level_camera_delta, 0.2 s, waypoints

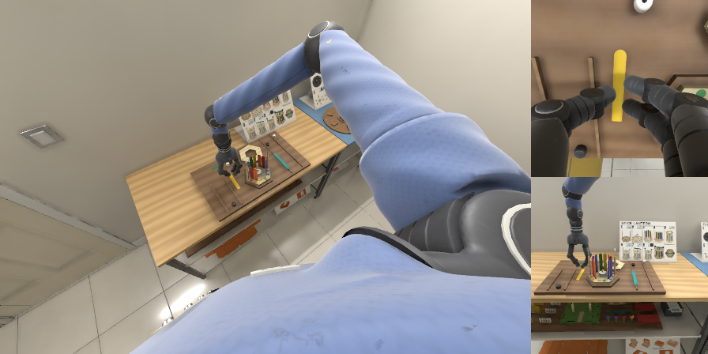R -186 816 591, 1 100 -2, 85 0 53, 7, tips 0 -16 177, 15 14 178, -15 14 178. Base. Head -20 55. Camera 898, 0 82 57, 100 0 0

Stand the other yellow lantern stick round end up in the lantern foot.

R501518500501499501501t500500500i500500500m500501500 E501500
